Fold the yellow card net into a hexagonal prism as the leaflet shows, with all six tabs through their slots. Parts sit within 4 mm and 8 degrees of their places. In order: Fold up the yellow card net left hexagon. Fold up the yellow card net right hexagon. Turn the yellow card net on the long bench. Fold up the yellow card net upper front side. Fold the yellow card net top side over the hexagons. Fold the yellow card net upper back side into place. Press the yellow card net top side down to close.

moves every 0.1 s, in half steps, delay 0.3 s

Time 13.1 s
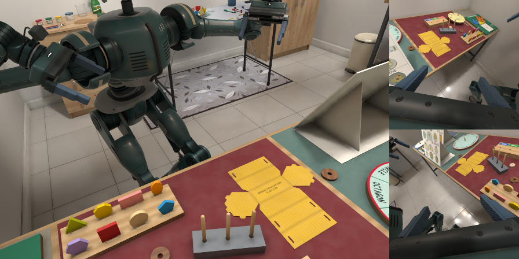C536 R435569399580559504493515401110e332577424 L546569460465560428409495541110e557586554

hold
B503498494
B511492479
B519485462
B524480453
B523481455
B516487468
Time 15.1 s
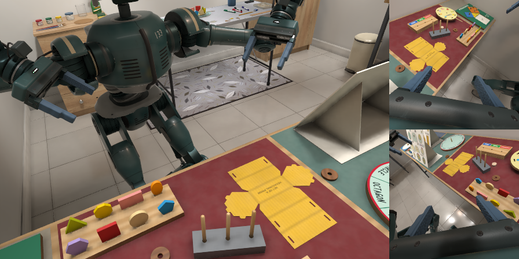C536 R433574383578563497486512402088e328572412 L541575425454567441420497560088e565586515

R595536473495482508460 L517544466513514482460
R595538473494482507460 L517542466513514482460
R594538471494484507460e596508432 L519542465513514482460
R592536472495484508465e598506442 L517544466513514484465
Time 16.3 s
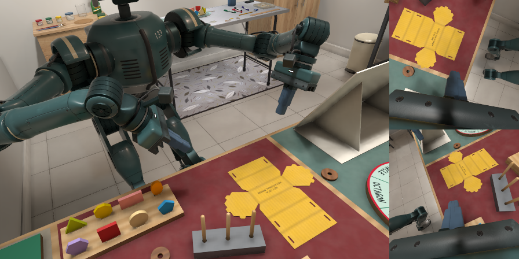C536 R489598368563576516522503403000e386576368 L552601405469592476442502582000e559582484

R592546476495484508500 L513550478513508478500
R589552481496486506500 L511552483513506478500
R585560487496488506500 L509554490513504478500
R571572497497492503500 L507556495511502479500
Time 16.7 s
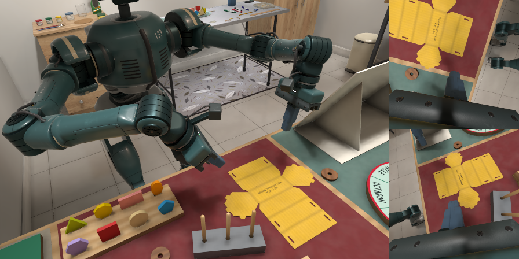C536 R511608362555581522536501407000e409578368 L556612398481598489452501588000e555580475

R556576507 L504552499509502479500
R530554506 L501532502506500487500
R511520502497500499500 L501510502502500495500
hold
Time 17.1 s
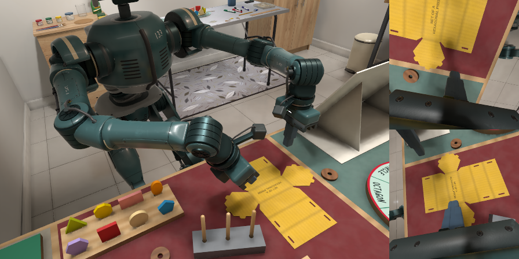C536 R526618360549584525544501410000e432580375 L558622396495600498455500589000e551582470

hold
R498522501 L499502503500496500500
R497542503 L496506506500494500500
R497546503 L495508508500494500500
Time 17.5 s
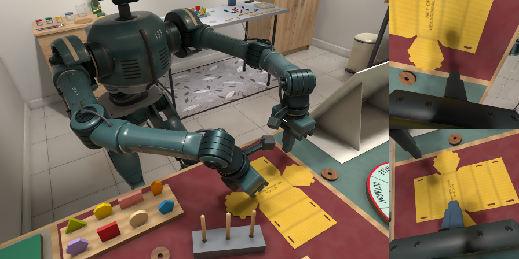C536 R532627361549584524545500411000e436583377 L558628396503600501455500589000e550583469

R497532503 L495508508500494500500
R488516509500498500500 L496508508500494500500
R476516515501494502500 L496508508
R459516526501492504500 L496508508500496500500
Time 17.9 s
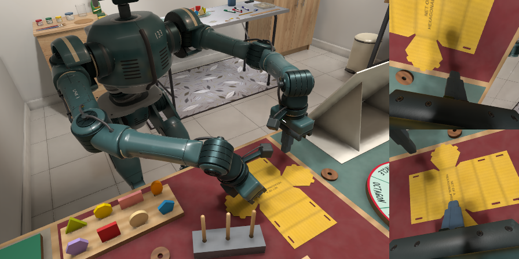C536 R532634362549584524545500411000e435587377 L557629397503600501452500588000e551584470

R445516536501490504500 L496508508500494500500
R439516538501488504500 L496508508502494499500
R439516538502488506500 L496508508502494499500
R450518532502490506500 L496508508500494500500
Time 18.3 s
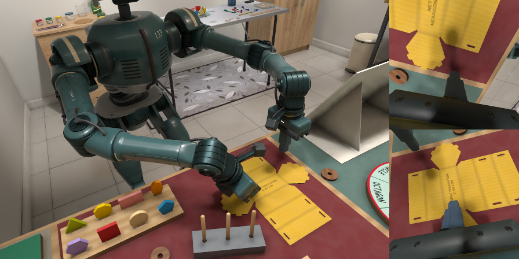C536 R528634364550583525547499412000e430588375 L557630399503600501449500586000e552585472

R462518525502492506500 L496506508500494500500
R476516515 L497504503
hold
hold
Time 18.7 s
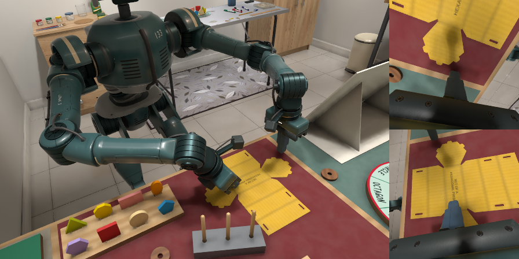C536 R518634371548583529553499415000e418589371 L556632400503600502445500584000e553587474

L500500500
L502500499
L509502490500506500500
L517504477500514500500
L519506471501516502500
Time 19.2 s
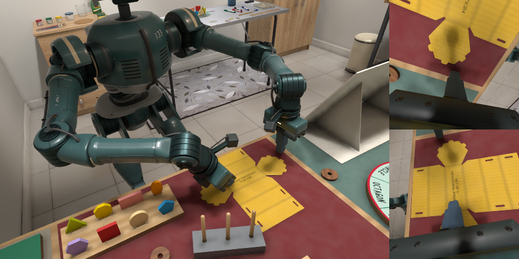C536 R515634373547583530555499416000e416590370 L555632401503600502444500583000e553587474

L518508474500516500500
L509510484
L501512491
R494516502 L493510494
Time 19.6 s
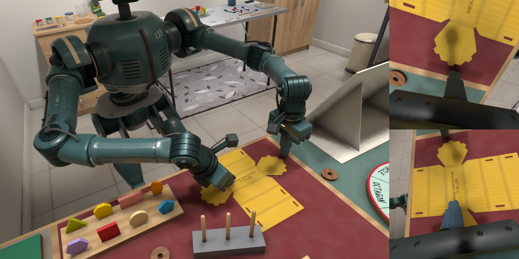C536 R515634373547583530555499416000e416590370 L558633397503600502451500587000e551586470

L490506495
L487504494
L489502493
L491498493
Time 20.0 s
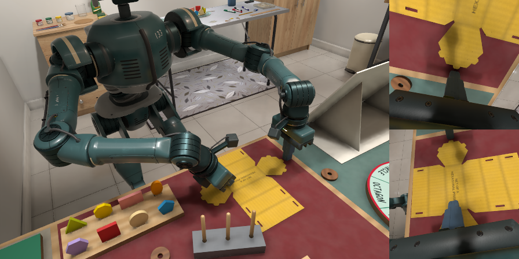C536 R515634373547583530555499416000e416590370 L559635395504600502454500589000e549586468

L492490495499502503500
L492484496498502505500
L494480496493500511500
L493482494489500521500
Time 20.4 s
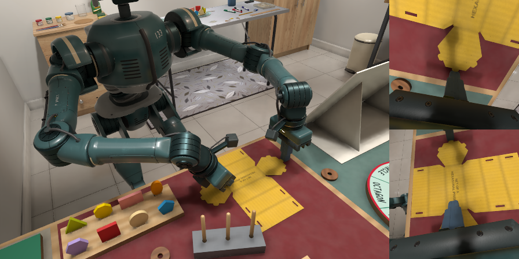C536 R515634373547583530555499416000e416590370 L557635394504600502454500589000e549586467

R497516503499500503500 L493482494483500530500
L492486495478500532500
L491486493473498531500
L489488493471496526500
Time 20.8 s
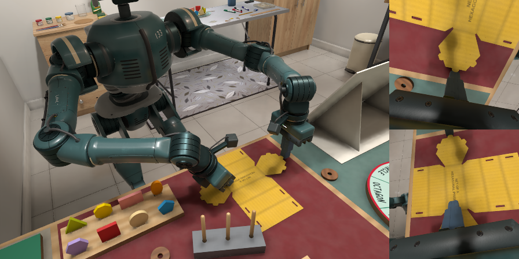C536 R515634373546583530555500416000e415590370 L557631394497600498454500589000e550585469

L486488492470494522500
L483488489471494519500
L480488486474494516500
L475490484480494516500
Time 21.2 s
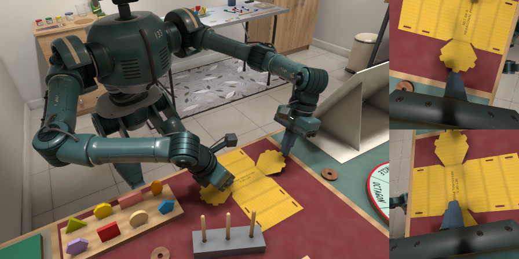C536 R515634373547583529555499416000e415589370 L555628393476595480452506588000e554589476

L471492485487496516500
L468492484491500516500
L465492481497502514500
L463492480502506510500
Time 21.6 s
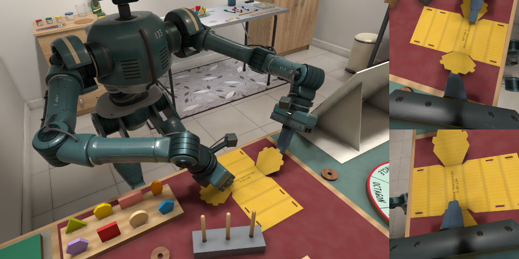C536 R515634373547583529555499416000e415589370 L550625390466586462447516583000e556595483

L460494479507508508500
L457502478511510507500
L457508476513510506500
L455516476513510506500
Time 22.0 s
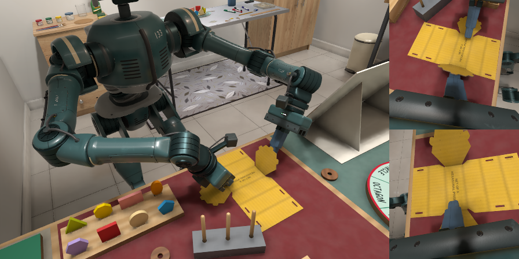C536 R515634373547583529555499416000e415589370 L544624387458581459446514583000e555596481

L455520476511508507500
R499516503 L457520478508504504500
L464516479
L473516485
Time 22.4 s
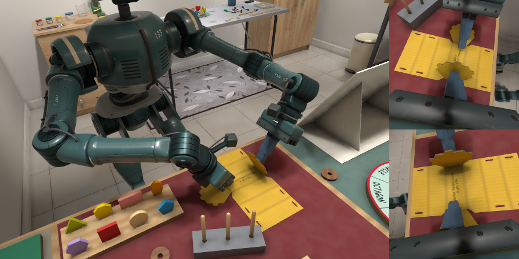C536 R515634373547583529555499416000e415589370 L535624383452582469452505587000e549594471

L484518491
L492514495
hold
hold
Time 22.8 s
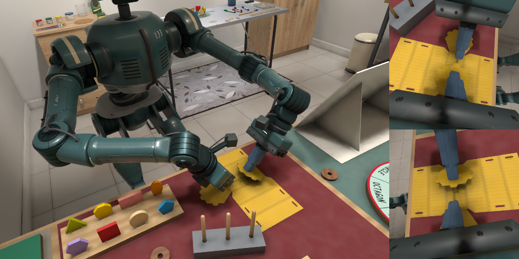C536 R515634373547583529555499416000e415589370 L526628378449582474454500589000e545595466

hold
hold
hold
hold
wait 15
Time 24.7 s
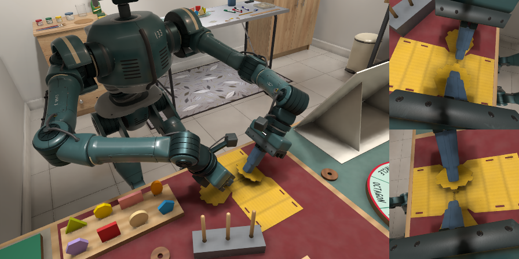C536 R515634373547584529555499416000e415589370 L526628378450582474454500589000e545595466

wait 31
L510500505
L526488514501502502540
L543482522501500502540
L544478522498500501540
L544482522498500501540
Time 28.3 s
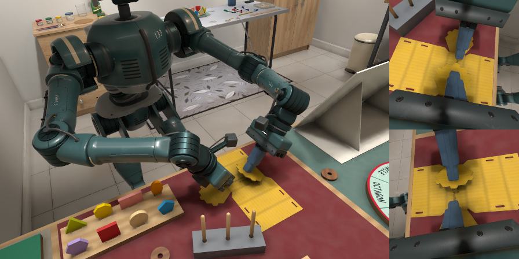C536 R515634373547583529555499416000e415589370 L527628378449582474454500589000e545595466

R501514502 L541486519500500500540
R507504497501510502500 L539496519500500500540
R510490492501522504500 L534500517500500500540
R497476486496518512500 L526502514500500500540
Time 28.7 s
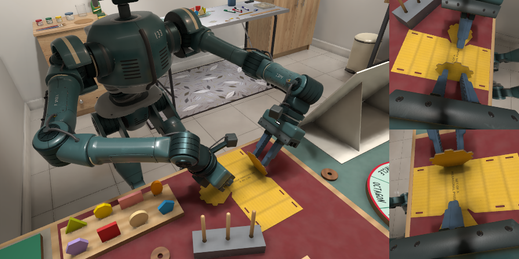C536 R515634373546583529555499416000e415589370 L536624383449582473454500589032e549593469

R476464481488506519500 L516500509500500500540
R463474482486500525500 L503504503500500500540
R461490481486500526500 L495508498500500500533
R461500481486500526500 L489512493
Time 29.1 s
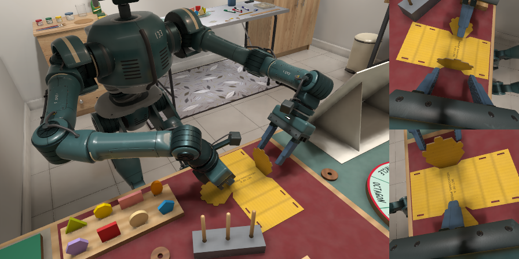C536 R515631371544587523546500411000e416587370 L543623386449582473454500589068e551592472

R460502479486500526500 L489510493
R462502478486500526500 L489510493
R462502478486500526500 L489512493e493510492
R461504481486500526500 L484518491e490514491
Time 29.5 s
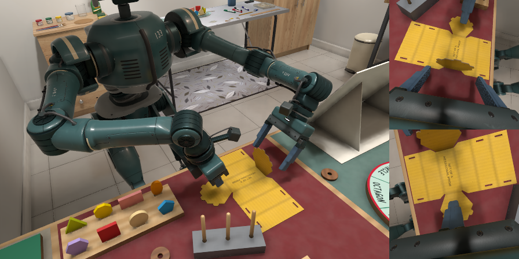C536 R506628367527595514546500411000e417580369 L541625386449582473454500589104e551592472

R461508481486500526500 L476522488e488516492
R458520479488500524500 L472526487
R458528479490500519500 L474526486
R471522485495500510500 L484516491
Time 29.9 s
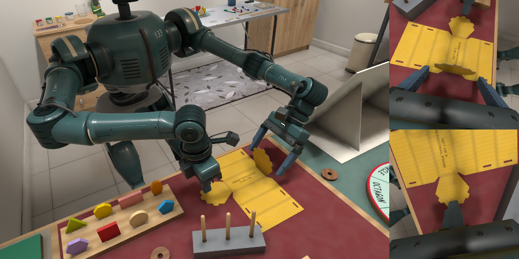C536 R498629362508600504546500411000e418575370 L539628384449582473454500589105e549594471

hold
L500500500
hold
hold
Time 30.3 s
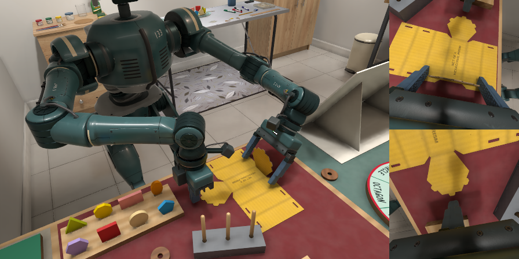C536 R491633359497600499546500411000e418575369 L534632382449582473454500589105e547597469

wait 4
R500504500498502501500 L501502497
R500508500 L501504497502502499500
R501512502500502500500 L501514497
R503514501 L499522498500500500500
R508510504 L500518500
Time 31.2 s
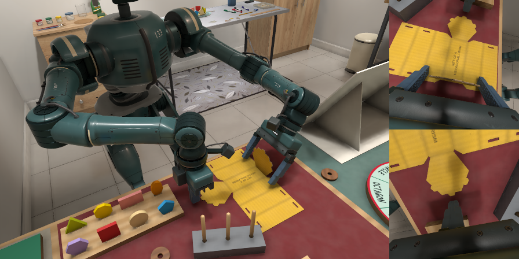C536 R491633359497600498545500411000e418575369 L534632382449582473454500589105e547597469

R510506505
R513504506
R513502506
R510498505
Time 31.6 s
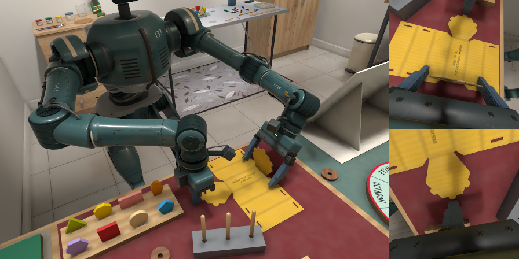C536 R492635359497600498545500411000e419576370 L534633381449582474455501589105e546597468

R510492503
R510484503502500495500
R508480505505500490500
R508480505511500479500 L498516501
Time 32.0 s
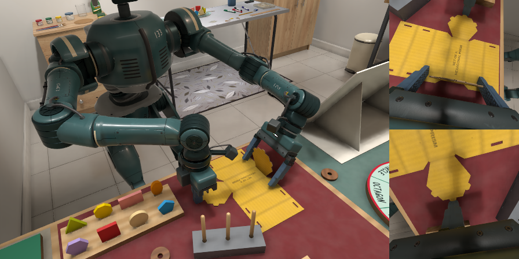C536 R493635360496600498544500410000e420576370 L534633381449582474455500589105e546597468

R510482505517498470500
R511484507519498465500
R513486506518500463500e443512491
R513486506517500466500e453514494
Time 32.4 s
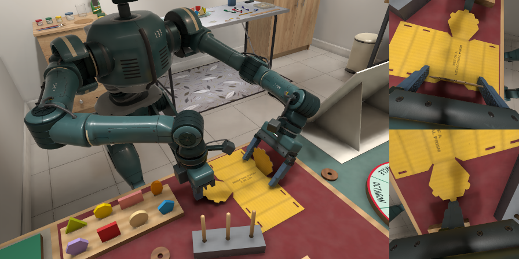C536 R494631360506600503544500410000e417575369 L534633381449582474455500589105e546597469

R515486505515500471500
R520486507514500474500
R523488511512500476500
R526490512509500479500
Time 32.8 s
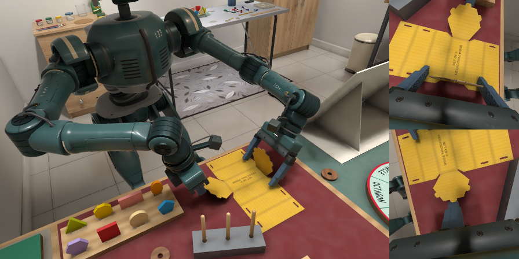C536 R496629361528595514545500411000e407578367 L534633381449582474455500589105e546597469

R531492514508500482500
R533492515507500485500
R536492516508500488500
R537492518506500493500
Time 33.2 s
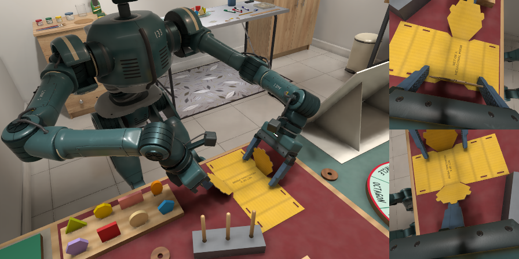C536 R501626364545586522545500411000e403582367 L534633381449582473455500589105e546597469

R539496519
R544500520
R546506519
R546514521
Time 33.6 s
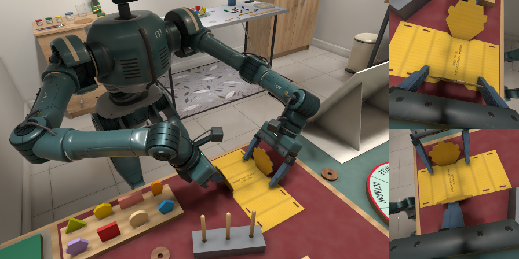C536 R509624368551582526545501411000e406584368 L534633381449582474455500589105e546597469

R544520522
R542522521
R539518518
R528516513
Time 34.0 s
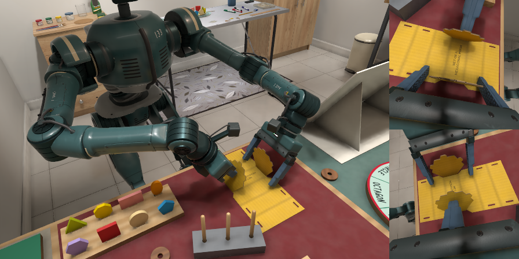C536 R518626373551582526545501411000e415584369 L534633381449582473455500589105e546597469

R517516506
R509512501
R507512502
hold
